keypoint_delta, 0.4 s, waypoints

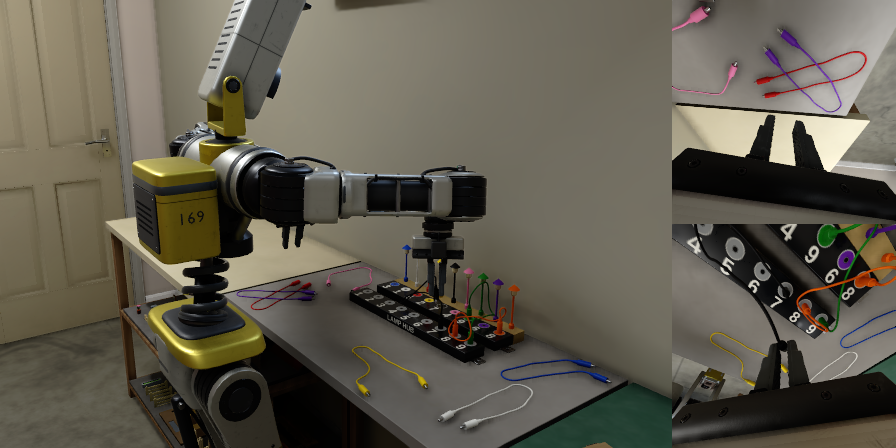R 220 505 1266, -2 98 -19, 100 0 -8, 11. L -126 492 1589, -14 94 32, -92 0 -40, 25. Base. Camera 643, 0 27 96, 100 1 0

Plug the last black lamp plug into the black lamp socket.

R513495550530501589507501582 L474530499530487554538487518
